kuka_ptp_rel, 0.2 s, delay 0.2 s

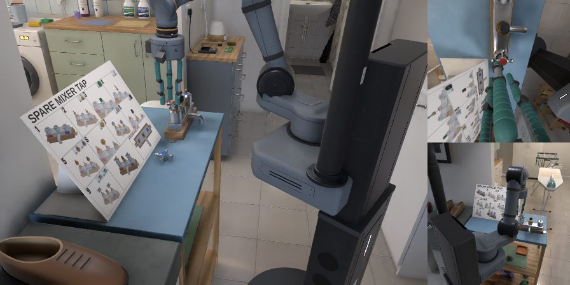R joints 8 -39 14 100 -22 78 20, 499 147 147, 0 1 -100, -20 -98 -1, 38. Torso joints 736. Base. Camera -286 796 563, 58 -64 -50, -73 -68 2

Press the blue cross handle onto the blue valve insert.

PTP_REL {A1 -3.17, A2 -2.63, A3 1.41, A4 4.52, A5 2.34, A6 -7.26, A7 8.31}
GRIP(41.1)
